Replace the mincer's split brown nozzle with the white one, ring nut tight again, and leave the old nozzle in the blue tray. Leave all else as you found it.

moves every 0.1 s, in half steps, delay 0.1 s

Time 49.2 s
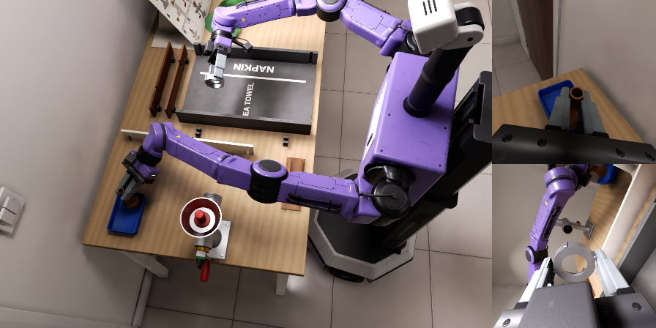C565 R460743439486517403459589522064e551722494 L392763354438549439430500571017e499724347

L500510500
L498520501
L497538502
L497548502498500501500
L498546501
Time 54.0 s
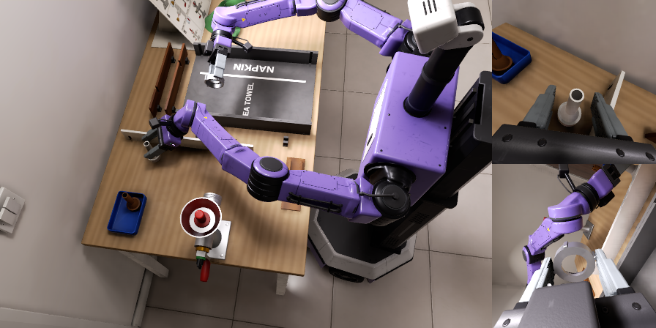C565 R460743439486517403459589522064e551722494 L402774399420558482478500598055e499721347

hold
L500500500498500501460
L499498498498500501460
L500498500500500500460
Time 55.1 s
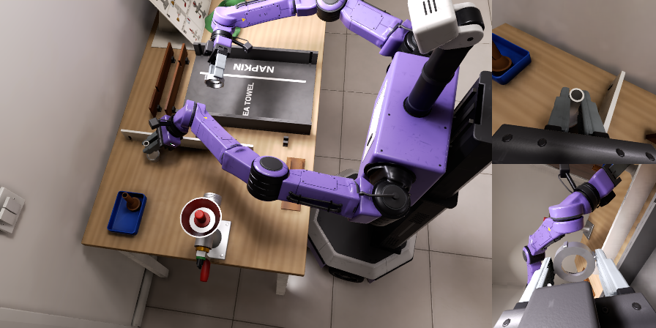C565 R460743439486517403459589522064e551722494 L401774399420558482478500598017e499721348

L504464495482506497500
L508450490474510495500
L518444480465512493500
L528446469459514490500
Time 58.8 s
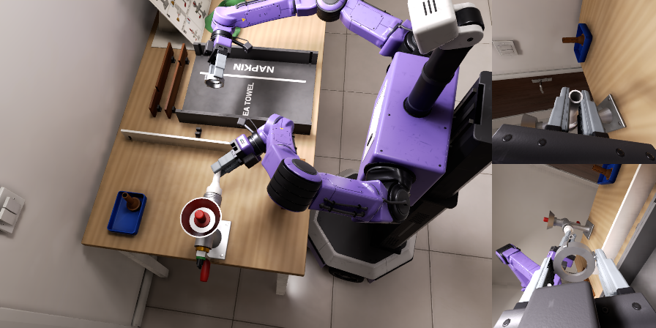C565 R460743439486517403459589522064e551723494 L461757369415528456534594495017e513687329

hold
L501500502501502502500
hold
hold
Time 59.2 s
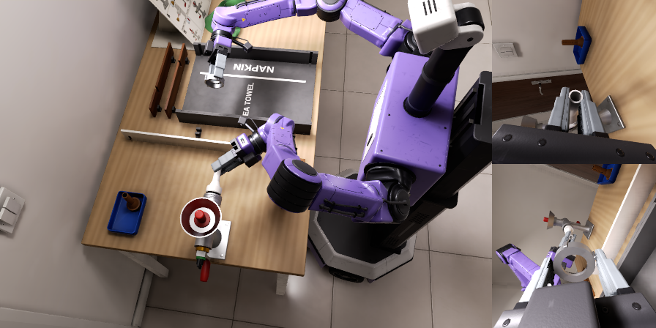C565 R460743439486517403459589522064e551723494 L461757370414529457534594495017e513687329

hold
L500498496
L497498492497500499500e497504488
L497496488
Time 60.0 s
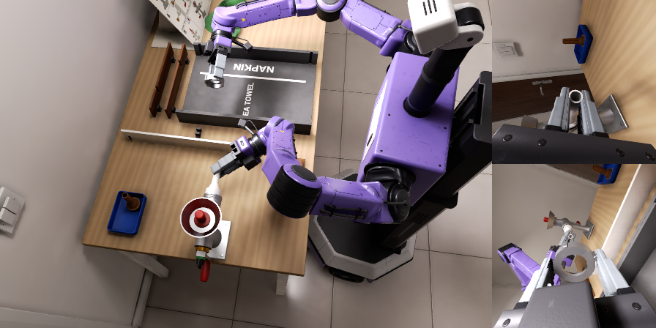C565 R460743439486517403459589522064e551722494 L461756368414528458534594494017e512688326

L497500480
L499500498500500500500
L499500498500498500500
hold
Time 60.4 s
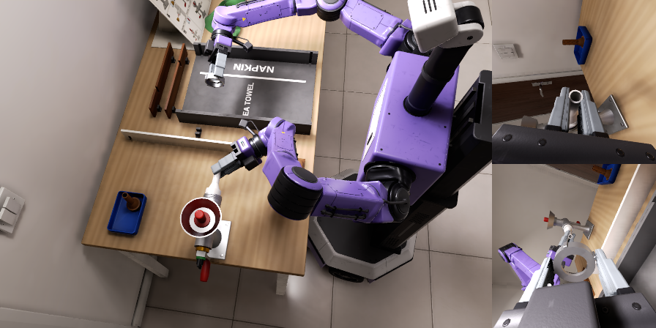C565 R460743439486517403459589521064e551723494 L461756368413529459534594494017e513688325

hold
hold
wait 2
L500500496498498501500
L499500494
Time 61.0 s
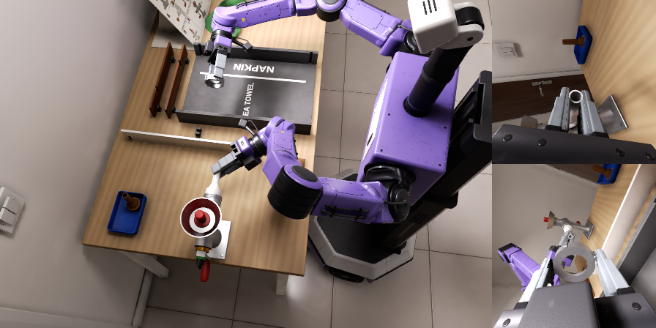C565 R460743439486517403459589522064e551722494 L461756368414529459534594494017e513687326

hold
hold
hold
L502500492
L500498493
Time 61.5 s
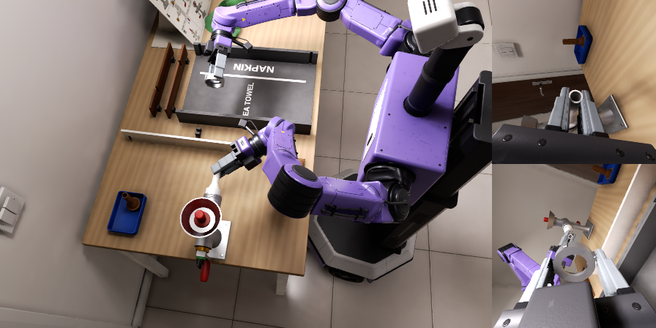C565 R460743439486517403459589522064e551722494 L461756368414528458534594494017e513687326

L500496493
L497496492500496500500
L496498493
hold
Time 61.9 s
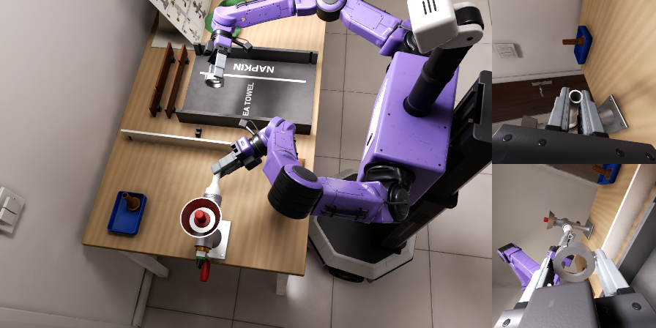C565 R460743439486517403459589522064e551722494 L461756368414529459534594494017e513687325

hold
L499500498
L501500497497500499500
R501500502 L501500497499500498500
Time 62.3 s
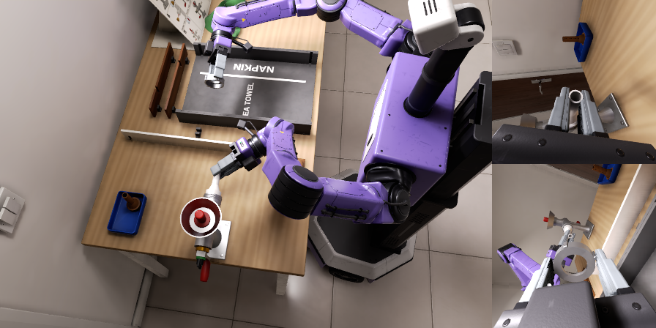C565 R460743439486517403459589522064e551722494 L460756367414529457534594495017e513687326

L500500496500498500500
L500500496502496499500
L501500494
L500500493
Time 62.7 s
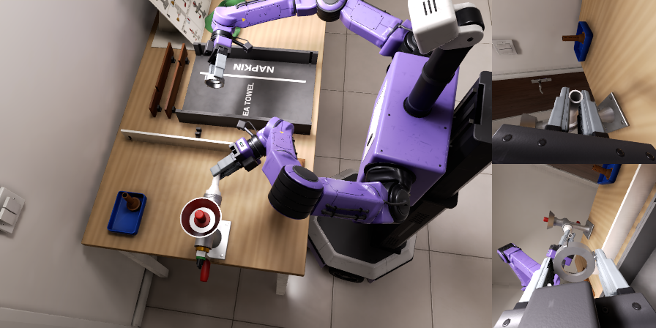C565 R460743439486517403459589522064e551722494 L460756366415529457534594495017e513687326

L500500493500498500500
L501500490
L502500492
L502498492500498500500
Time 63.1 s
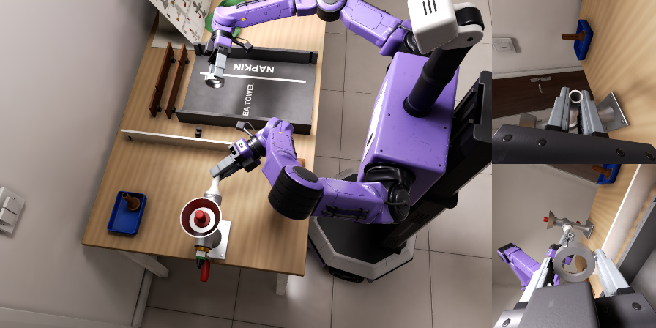C565 R460743439486517403459589522064e551722494 L460756365415529456535594496017e513687325

L500498493
L500498493498498501500
hold
L501498494
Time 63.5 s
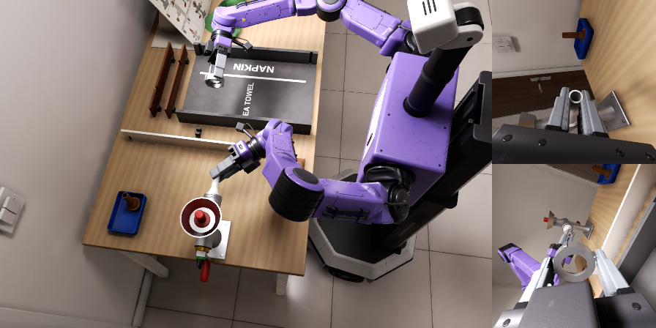C565 R460743439486517403459589522064e551722494 L460756364415529455535594496017e513687324

L500498496
L501498494
L501498494500500500500
L501498494
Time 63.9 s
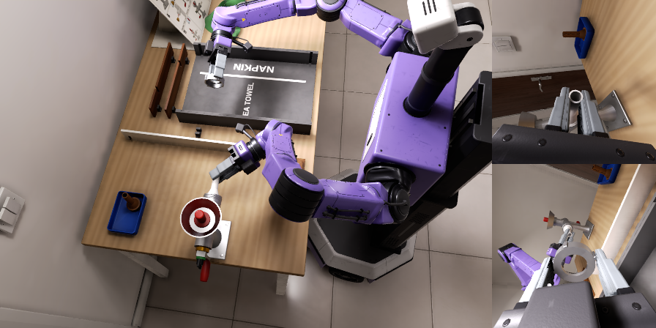C565 R460743439486517403459589522064e551722494 L460756364415529455534594495017e513687324

L499500494
L497500492
R501498497 L497500492501500502500
L498500489
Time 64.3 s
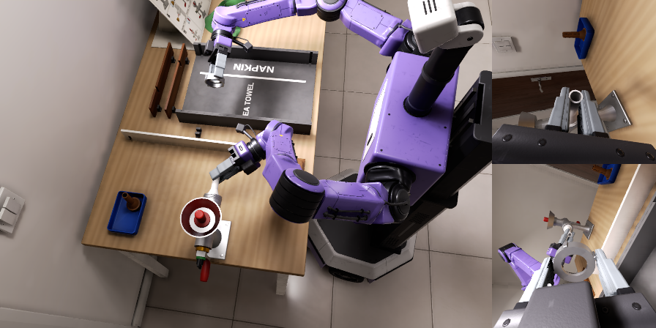C565 R460743439486517403459589522064e551722494 L460756364415529456534594495017e514687323

hold
L497502492
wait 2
L501500497500500500500
hold
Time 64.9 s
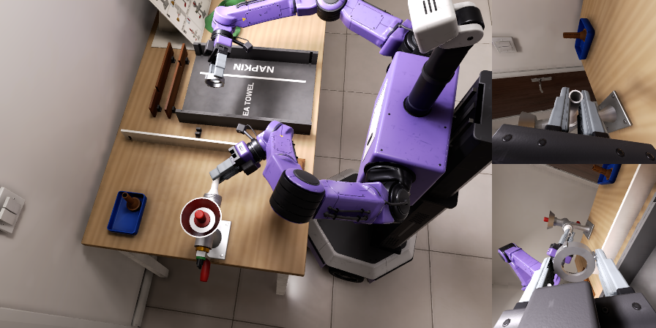C565 R460743439486517403459589522064e551722494 L460756364415528456534594495017e514687323

hold
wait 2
L502500499500500500500
hold
hold
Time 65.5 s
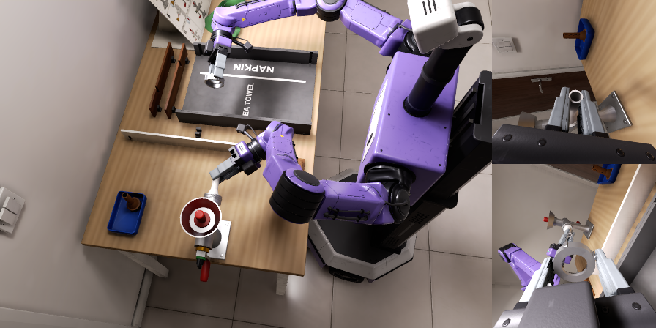C565 R460743439486517403459589522064e551722494 L460756364414528457534594495017e514687323

hold
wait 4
L500500500500500500538
hold
hold
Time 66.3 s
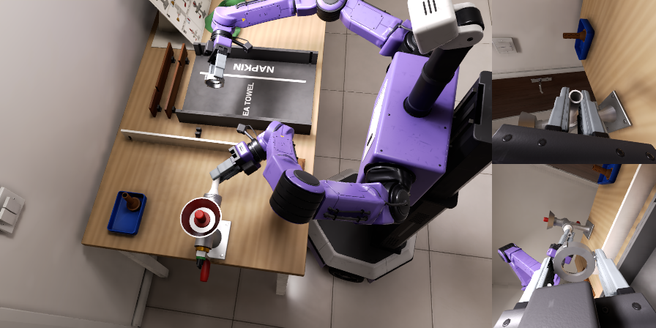C565 R460743439486517403459589522064e551722494 L460756364414528457534594495028e514687323

hold
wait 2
L507496500
R501500497 L517492504500498500500
R501502490 L532482511500496500500
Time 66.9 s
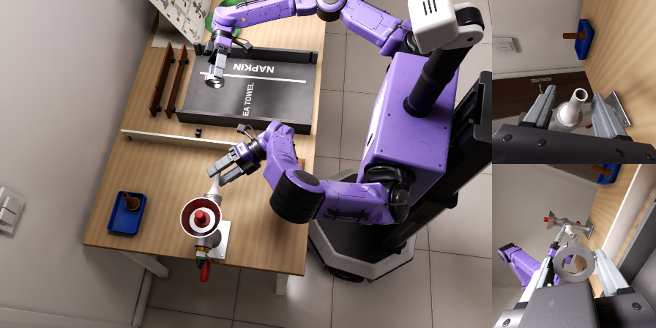C565 R460743439486517403459589522064e551722494 L460756364414528457534594495055e514687323

R504506476 L546470514
R506510449 L554444511498496501500
R507516420 L554420504e551452487
R510522390 L550394493e561452458
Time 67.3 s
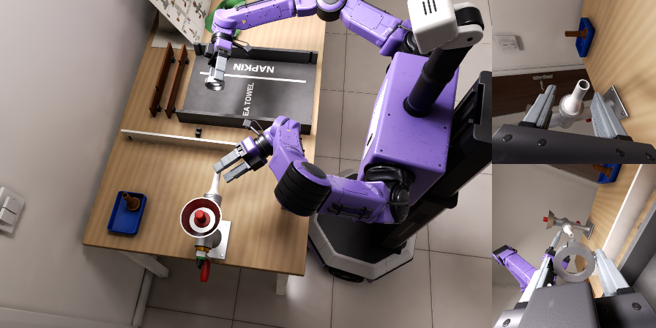C565 R460744437486517403459589522064e551722494 L465753365415529456534594496055e517682326

R510528372 L541378482e566460431
R511532362 L533376477e566470424
R511532359 L526386477e560480430
R513532358 L519410481500498500500e546488448
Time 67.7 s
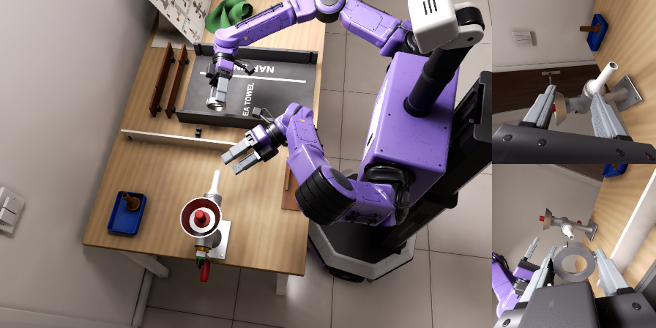C565 R462748417486517402459589521064e549721491 L474734364415528455534594495055e527675317

R513532358 L513436487
R511530359 L507464493
R507526364498502501500
R502520370494502501500
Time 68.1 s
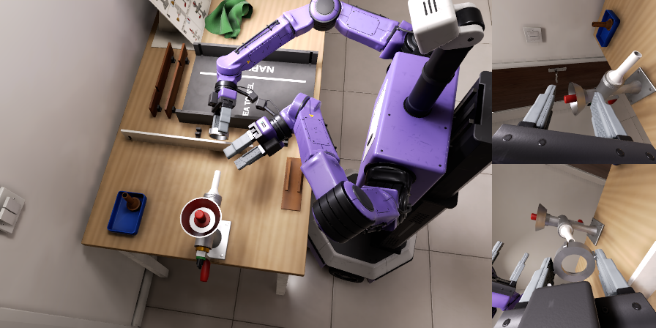C565 R464753394486517402459589521064e544723483 L476722361416528455534594496055e534673310

R497516377489502502500
R492508385485502502500
R487502392482502502500
R486496401480502503500
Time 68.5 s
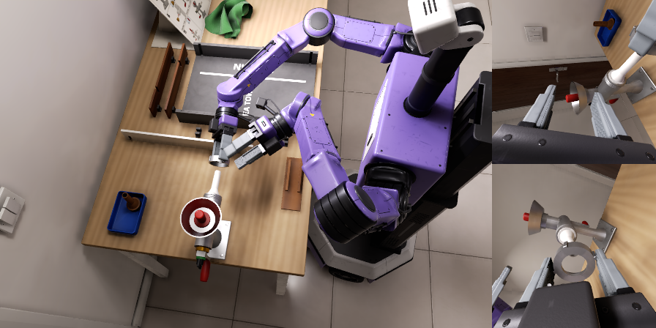C565 R464756374486513402458589518064e539727472 L476722361416528454534594496055e534673310

R486494410480502503500
R488494423483500503500
R490496438
R493496458
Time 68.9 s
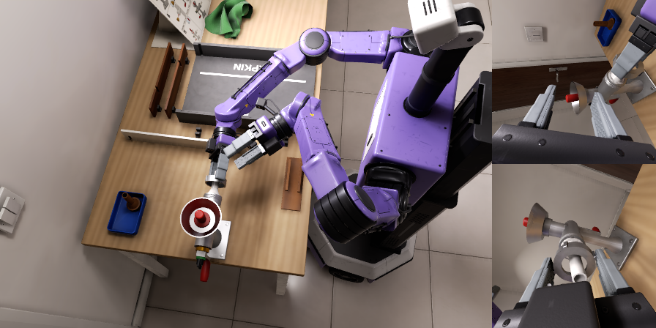C565 R462756358485503401457590509064e537735460 L476722361416528454534594496055e534673310

R495498473497502499500
hold
hold
hold
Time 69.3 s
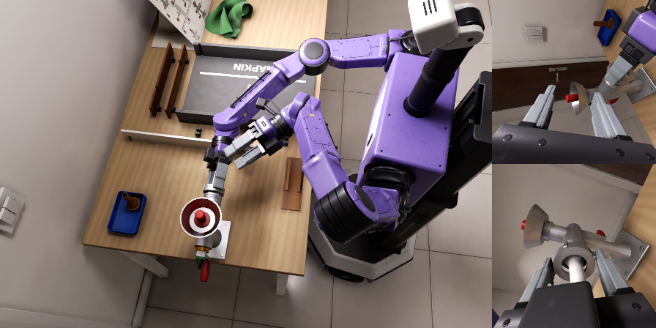C565 R461755353485500401457590507064e536737454 L476722361416528454534594496055e534673310

hold
R500500493
R502500487499498503500
R500500486
R499500487
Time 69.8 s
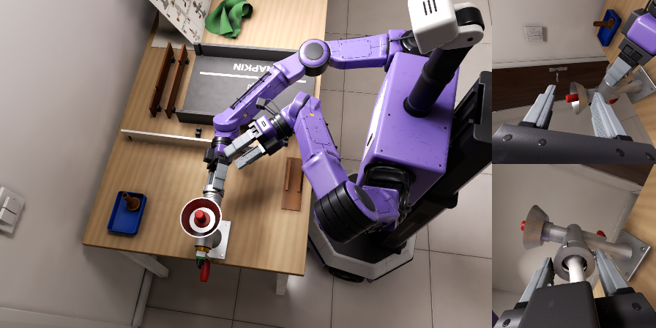C565 R461755352485500401457590507064e536737453 L476722361416528454534594496055e534673310

R498500489
R499500491499500491500
R500500493492500453500
R500500493486500410500
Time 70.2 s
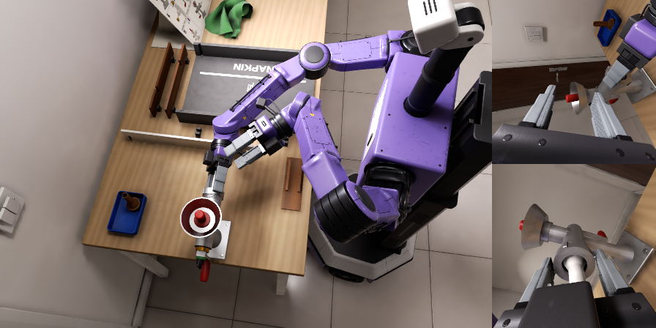C565 R461755350486500401457590506064e536738451 L476722361416528454534594496055e534673310

R500500493480500373500
R500500493478500358500
R500500493478500351500 L499500498
R499500491477500349500
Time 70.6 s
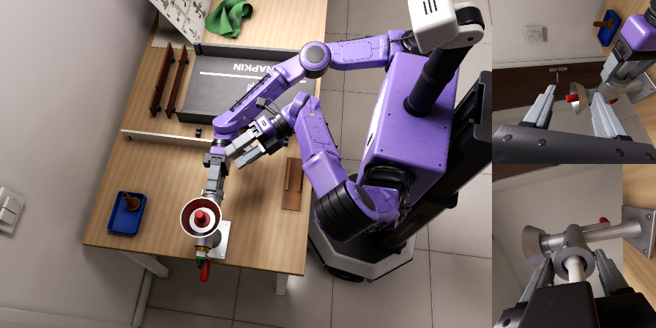C565 R461755350485500401512599498064e536736450 L476722362416528454534594496055e534673310

R499500491477500349500
R500500493477500349500
R500500493477500349500
R500500493477500349500
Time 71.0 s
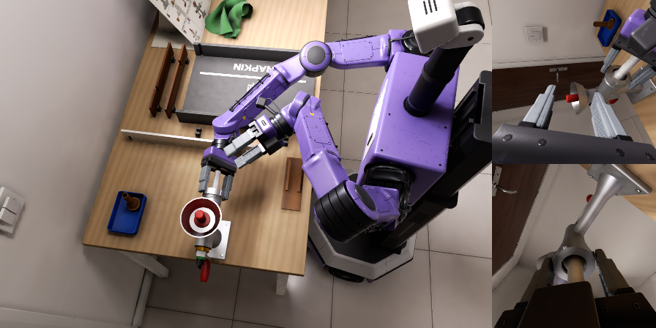C565 R461755350485500401581557488064e536734449 L476721362416528454534594495055e534673310

R500500493477498349500
R500500493477498349500
R500500493477498349500
R500500493477498349500
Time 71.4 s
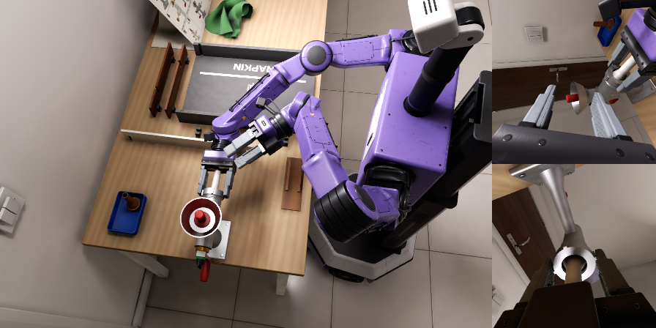C565 R460755350485500401598488485064e536732448 L476721362416528454534594496055e534673310

R500500493477498349500
R500500493478498358500
R502500499483498397500
R503500505489500441500
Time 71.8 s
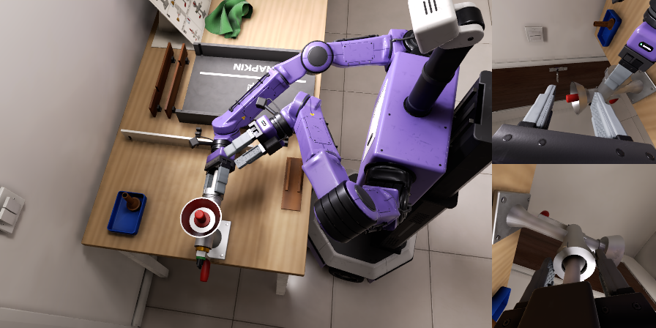C565 R460755350485500401548413493064e536730447 L476721361416528454534594496055e534673310

hold
hold
R503500505499498498500
hold
